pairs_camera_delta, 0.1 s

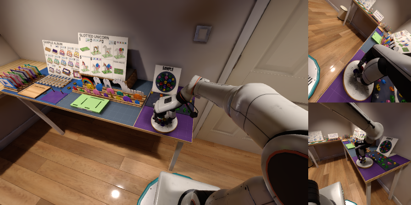R 52 115 670, 0 70 72, -99 -10 9, 14, tips 21 41 177, 22 92 178, 9 63 101, -14 57 92, -31 57 81. Camera 611, 0 -70 -71

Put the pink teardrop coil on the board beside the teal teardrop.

position x=+0 y=-3 z=-3 grip=+4 thumb thumb_x=+1 thumb_y=-2 thumb_z=+0 index index_x=+0 index_y=+2 index_z=+0 middle middle_x=+0 middle_y=+0 middle_z=+2 ring ring_x=-1 ring_y=+0 ring_z=+1 little little_x=+1 little_y=+0 little_z=+2
